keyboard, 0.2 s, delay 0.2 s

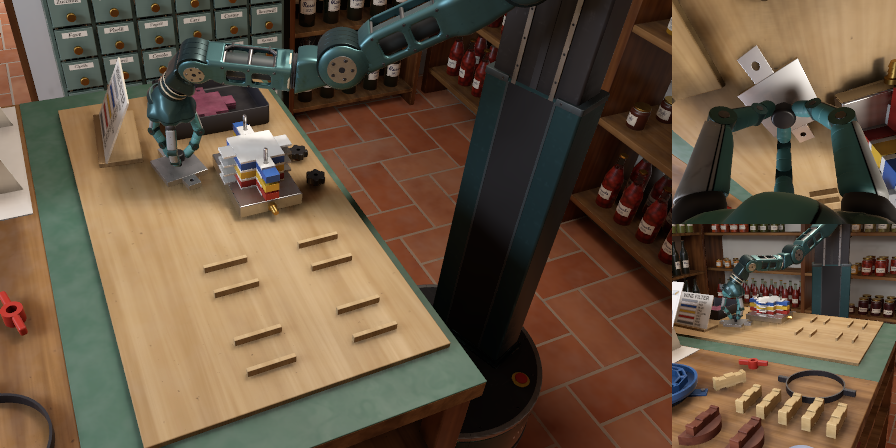R -283 803 1131, 0 100 0, 90 0 -44, 23, tips 0 -20 151, 17 10 151, -17 10 152. Base. Camera 856, 4 65 76, 100 -6 0

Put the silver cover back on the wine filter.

> d1 r24 x15 thumb 0 5 -3 index -6 -3 -5 middle 6 -3 -5
